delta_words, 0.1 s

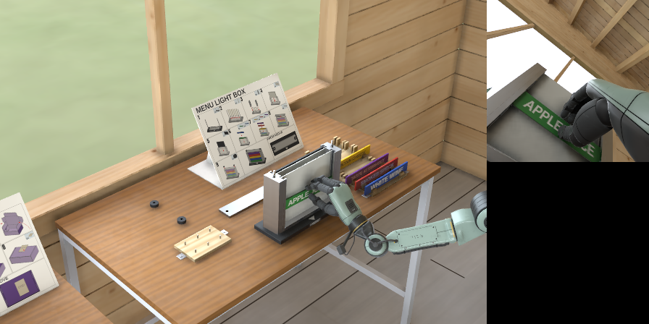R 213 1227 1836, -68 15 72, -10 -99 11, 15, tips 20 39 149, 30 73 150, 8 73 150, -13 48 80. Base. Camera 1344, 0 52 85, 100 1 0

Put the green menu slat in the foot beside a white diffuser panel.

R left 3 down 14 away 5 tipaway 0 open 4t499496501m500499500r500500500 B500500500
